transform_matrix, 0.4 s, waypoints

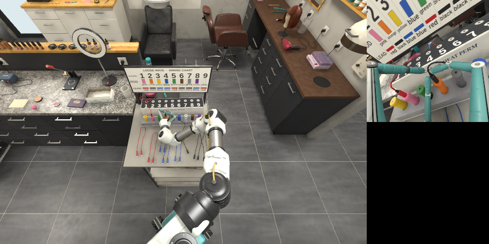R 690 -440 1019, 78 -55 -31, -49 -21 -85, 18, tips 0 -15 167, 13 8 167, -13 8 167. Base. Head -42 57. Camera 27 -56 2045, 40 -35 -85, -66 -75 0
matrix: -0.399 -0.488 0.777 0.690 -0.810 -0.211 -0.548 -0.440 0.431 -0.847 -0.311 1.019; gripper: 0.018; thumb: 0.000 -0.015 0.167; index: 0.013 0.008 0.167; middle: -0.013 0.008 0.167
base: 0.000 0.000 0.000
head: -0.725 1.003

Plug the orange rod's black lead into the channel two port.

matrix: -0.335 -0.569 0.751 0.625 -0.842 -0.177 -0.509 -0.414 0.423 -0.803 -0.420 1.034; gripper: 0.025; thumb: 0.000 -0.019 0.168; index: 0.016 0.010 0.168; middle: -0.016 0.009 0.168
head: -0.723 1.003
